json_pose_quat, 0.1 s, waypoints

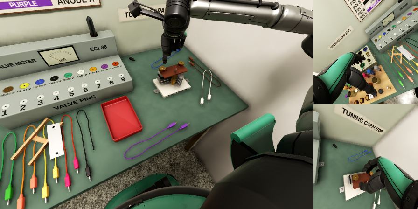R 496 -288 964, 1 0 -100, 77 -64 1, 37, tips 15 20 124, 24 71 126, 6 73 125, -10 40 66, -21 39 60. L 320 378 1071, 0 0 -100, -100 0 0, 96, tips 15 12 123, 21 -106 124, 4 -106 125, -13 -107 122, -28 -104 102. Base. Head -28 47. Camera 134 -37 1260, 49 -32 -81, -46 -89 7
{"right": {"position": [0.496, -0.288, 0.964], "rotation": [0.002, 0.905, 0.426, 0.006], "gripper": 0.037, "thumb": [0.015, 0.020, 0.124], "index": [0.024, 0.071, 0.126], "middle": [0.006, 0.073, 0.125], "ring": [-0.010, 0.040, 0.066], "little": [-0.021, 0.039, 0.060]}, "left": {"position": [0.320, 0.378, 1.071], "rotation": [0.000, 0.707, -0.707, 0.000], "gripper": 0.096, "thumb": [0.015, 0.012, 0.123], "index": [0.021, -0.106, 0.124], "middle": [0.004, -0.106, 0.125], "ring": [-0.013, -0.107, 0.122], "little": [-0.028, -0.104, 0.102]}, "base": [0.000, 0.000, 0.000], "head": [-0.481, 0.820]}

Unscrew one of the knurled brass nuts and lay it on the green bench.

{"right": {"position": [0.497, -0.289, 0.960], "rotation": [0.005, 0.939, 0.343, 0.003], "gripper": 0.033, "thumb": [0.015, 0.021, 0.124], "index": [0.024, 0.069, 0.126], "middle": [0.006, 0.072, 0.125], "ring": [-0.011, 0.040, 0.067]}, "left": {"position": [0.321, 0.378, 1.071]}}
